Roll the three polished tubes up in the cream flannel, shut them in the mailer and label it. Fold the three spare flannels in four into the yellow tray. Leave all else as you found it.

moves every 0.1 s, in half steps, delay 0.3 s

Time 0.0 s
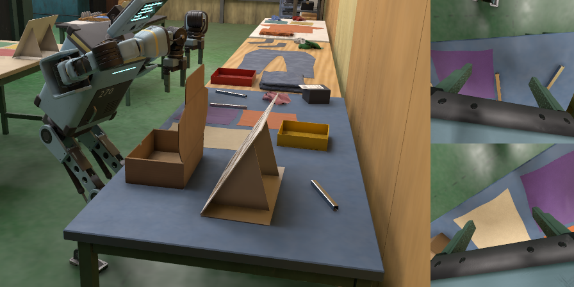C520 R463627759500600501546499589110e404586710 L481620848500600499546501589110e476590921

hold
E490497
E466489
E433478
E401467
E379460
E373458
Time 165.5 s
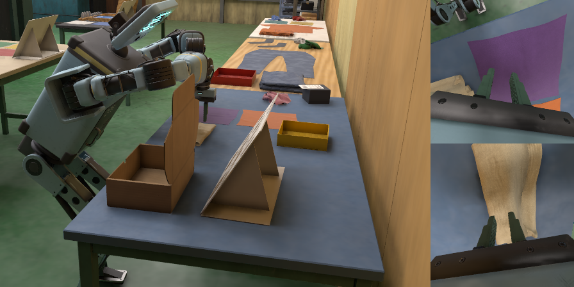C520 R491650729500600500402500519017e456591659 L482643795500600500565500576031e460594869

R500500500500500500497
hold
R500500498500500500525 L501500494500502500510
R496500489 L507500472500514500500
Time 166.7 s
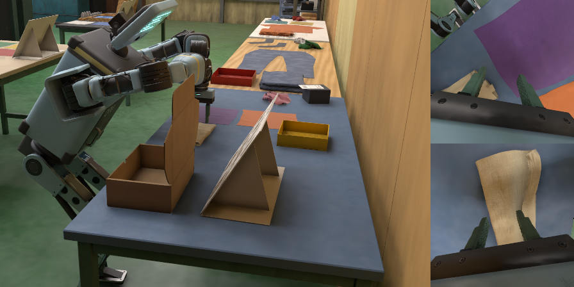C520 R489650721500600500402500520064e453591652 L487644777499600500587500549070e472592852

R495504485500502500511 L512512453498530500511
R495504485 L511514456500532500500
R496506487500500500512 L511514456500532500509
R496506489 L511514456500530500500
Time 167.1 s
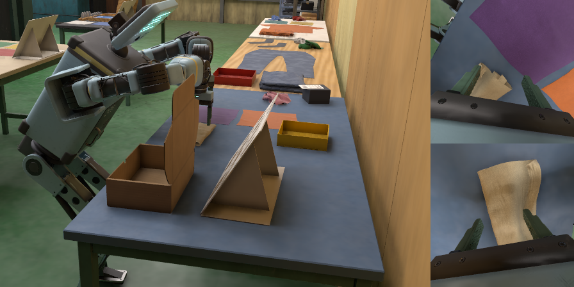C520 R488651718500600500402500521088e452592649 L490647766500600500596500527091e477593842

R496506489500502500504 L511516458500530500504e513504457
R496510489 L509518458500526500500
R498512488500502500503 L509520456500522498503
R498516490 L509526456500522500500
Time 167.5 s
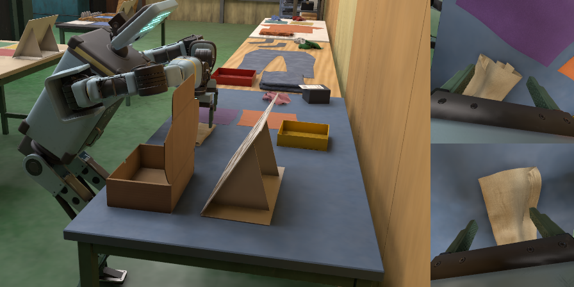C520 R487653715500600500402500522104e450593646 L493650756500600500600500503104e481595832

R497518492500500502503e497502494 L509528460498522500503
R497520494 L507528470498522500500
R499518496500502500500 L505526481500520500500
R500518498 L503522491500512498500
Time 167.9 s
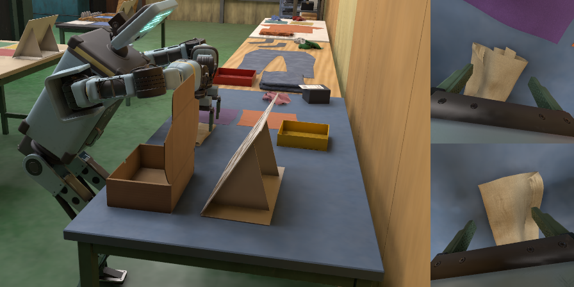C520 R486656713500600500403500523110e450594645 L495656746500600500599500486110e484598822

R500518498 L500520498
R500516500 L500518500
R500516500 L500518500
R500516500 L500516500
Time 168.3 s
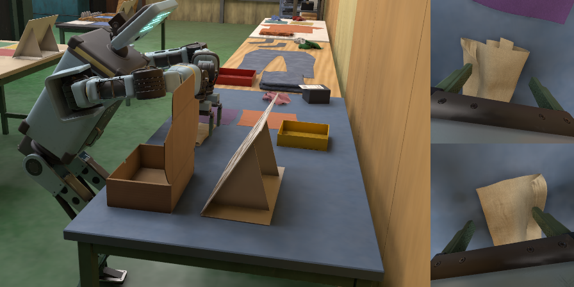C520 R486660712500600500403500524110e450596644 L495661744500600500597500476110e485602820

R500518500 L500514500e500500498
R500518500 L500514500
R500514500 L500512500
R500508500
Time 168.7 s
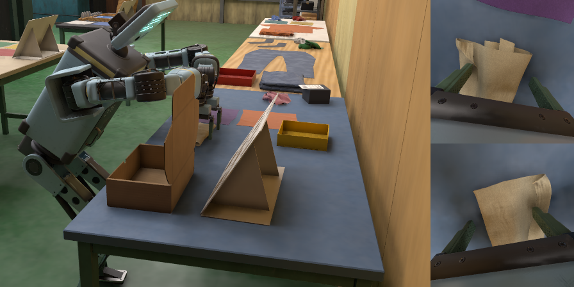C520 R486664712500600500403500524110e450598644 L496664744500600500597500476110e485603820

hold
hold
L500502500
hold
R496504501 L494502501
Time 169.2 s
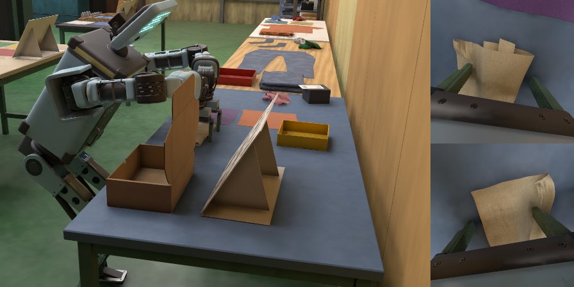C520 R486666712499600501403499524110e451599644 L495666744500600500597500476110e485603820

R492502501 L490502502
R488502502 L488502502
R488504502 L488502502500500500500
R490502502 L488502502
R490502500 L488502502
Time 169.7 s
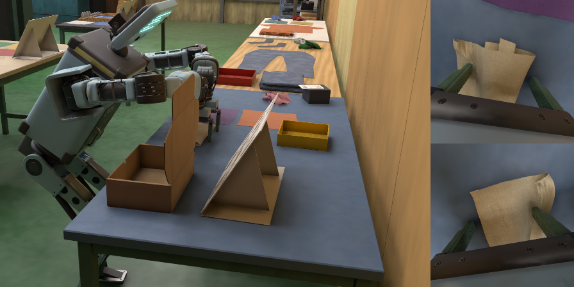C520 R485666712499600501403499524110e450599644 L494666744500600500597500476110e485603820

R488504500 L489502504
R488502502 L489502504
R490502502 L488502502
R490504502e498492500 L488502502
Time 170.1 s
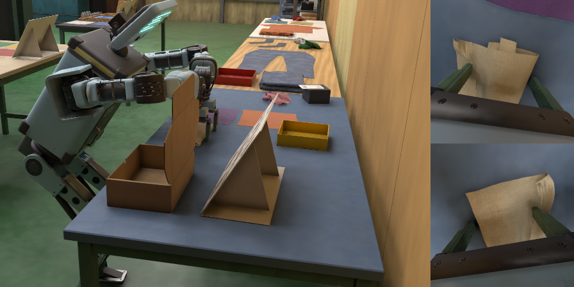C520 R483666713499600501403499524110e450599643 L491666745500600500597500476110e485603821

R490502502 L488502502
R488502502 L490502502
L494502501
hold
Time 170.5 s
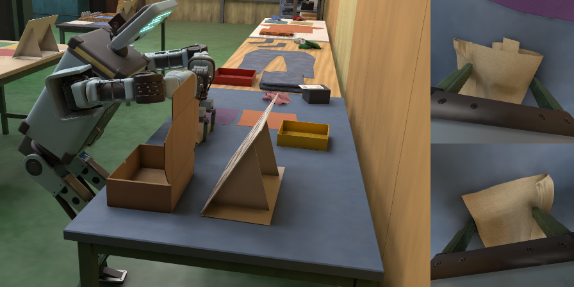C520 R481666713499600500403499524110e450598643 L489666745500600500597500476110e485603821

hold
hold
hold
hold
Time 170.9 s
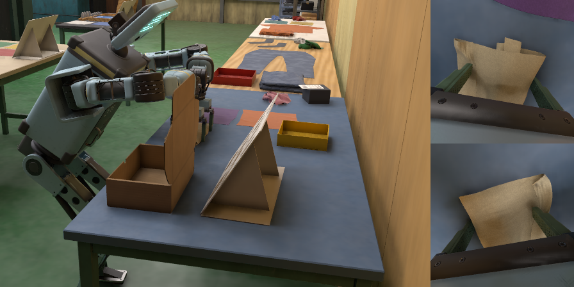C520 R479666713499600500403499524110e449598643 L487666745500600500597500476110e485603822

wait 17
R500494500 L500494502
R500486500 L502486502
R500484502 L502484500
R502488500500500500490 L502488498500500500490
R506492499 L506494497
R510498496500500498486 L510498498500500500485
R511500496 L512498498
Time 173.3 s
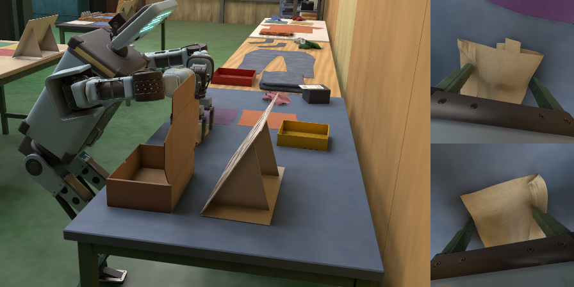C520 R479663713500600500403500524110e449597643 L488663745500600500597500476110e484602822

R511500496500500500490 L513500496500500500489
R510500498 L511500496
R508502499 L510500496
R506502499 L504502497
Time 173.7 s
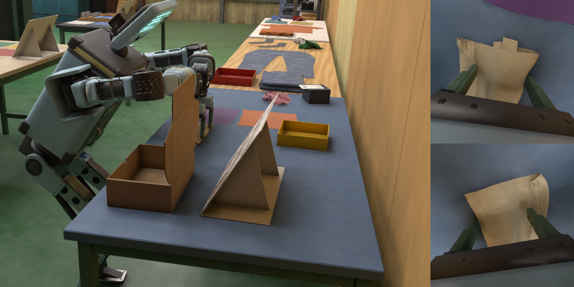C520 R482662713500600500403500524083e449597643 L490663745500600500597500476084e485602821

R502504500 L500504500
R500508500 L500508500
R500510500 L500510500e500498498
R500512500 L500512500
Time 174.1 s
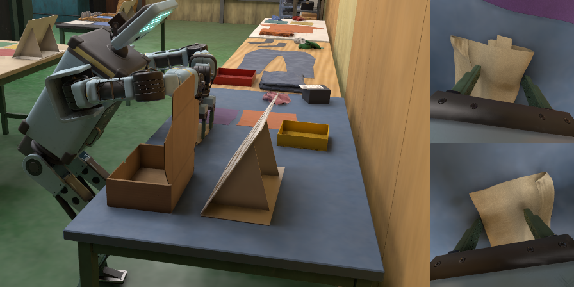C520 R483663712500600500403500524080e449597643 L491663744500600500597500476080e485603821

R498512500 L500512500
R498508500500500500497 L500510500
R500502500500500500509
hold
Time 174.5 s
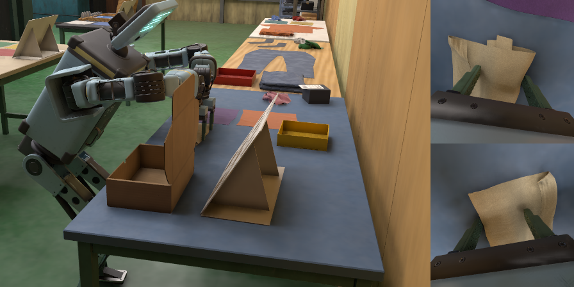C520 R483665712500600500403500524080e450598643 L491665744500600500597500476080e485603820

hold
hold
hold
hold
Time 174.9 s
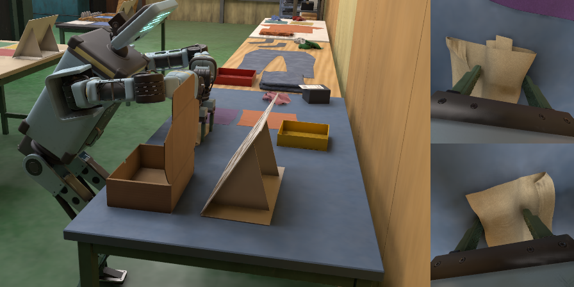C520 R483665712500600500403500524077e450599643 L491666744500600500597500476080e485603820

hold
R500500500500500500493 L500500500500500500493
R502500500
hold
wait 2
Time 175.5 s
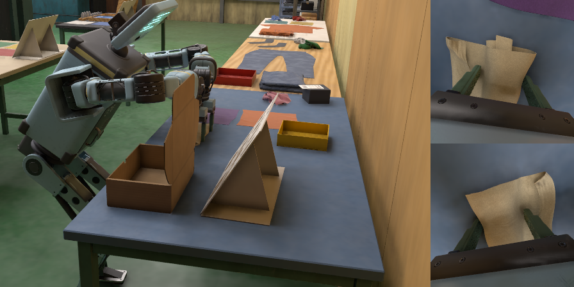C520 R483665712500600500403500524079e450599643 L491666744500600500597500476073e485603820

hold
hold
hold
R500502500500500500495 L500500500500500500494
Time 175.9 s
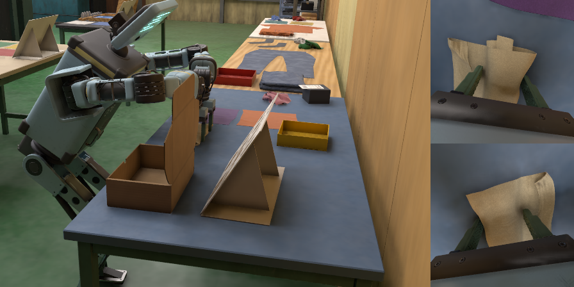C520 R483665712500600500403500524072e450599643 L491666744500600500597500476073e485603820

L502500500
R500500500
hold
R500500500500500500493 L500500500500500500494
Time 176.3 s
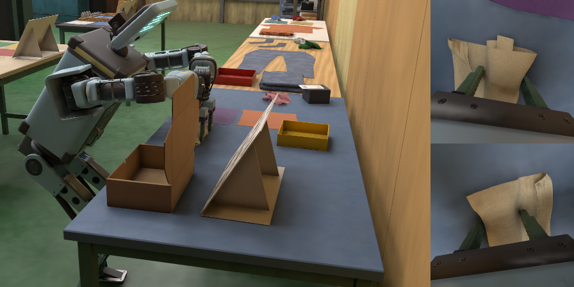C520 R483666712500600500403500524067e450599643 L492666744500600500597500476067e485603820

hold
hold
R502500500
R502500500500500500494 L500500500500500500494
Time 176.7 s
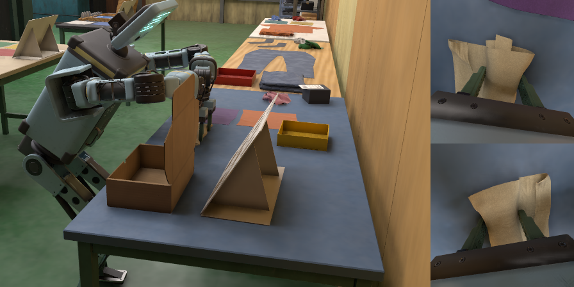C520 R483666712500600500403500524060e450599643 L492666744500600500597500476061e485603820

hold
L502500500
hold
hold
R500502500500500500490 L500500500500500500490
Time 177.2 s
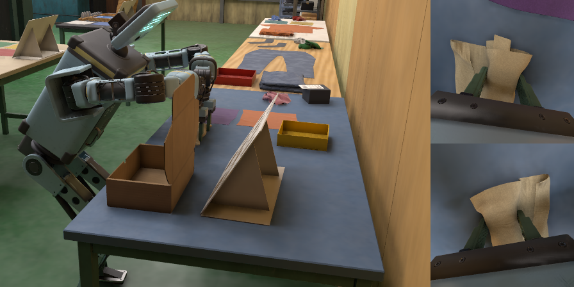C520 R483665712500600500403500524055e450599643 L492666744500600500597500476055e485603820

R500500500500500500490 L500500500500500500490
R498510498498500502490 L498508502500500500490
R500512498500500502490 L502510500500500500490
R498506498500500502490 L500506500500500500490
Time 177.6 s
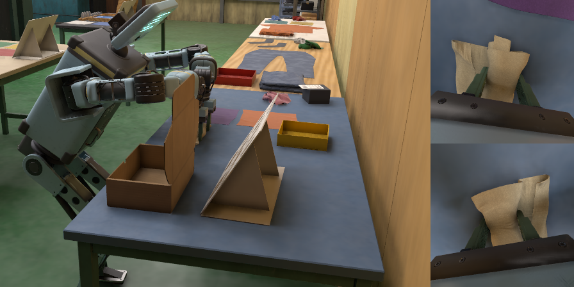C520 R484663712501600501403501524047e450598643 L492664744500600500597500476047e485603820

R498508498500500500490 L498506500502500502490
R500508500500500500490 L498506500502500502490
R500508498498500502490 L498504500500500500490
R500508498498500502490 L498504500500500500490
